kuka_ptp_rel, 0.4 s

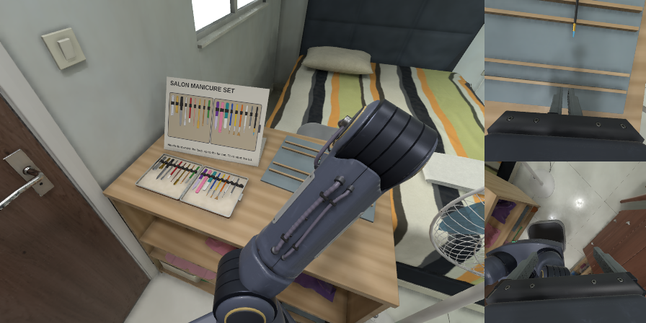R joints 24 -25 26 104 -9 98 -2, 241 -260 322, 0 0 -100, 0 -100 0, 110. L joints -22 39 -64 97 22 39 -2, 479 427 64, 17 17 -97, 66 -75 -1, 10. Torso joints 443. Base. Head 67 44. Camera 3 76 660, 28 66 -70, 92 -39 0

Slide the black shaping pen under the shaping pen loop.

R: PTP_REL {A1 -0.01, A2 -0.08, A3 -0.06, A4 0.08, A5 0.01, A6 -0.03, A7 -0.05}
L: PTP_REL {A1 14.75, A2 9.38, A3 5.92, A4 -23.73, A5 3.69, A6 11.26, A7 -0.48}
L: GRIP(9.8)
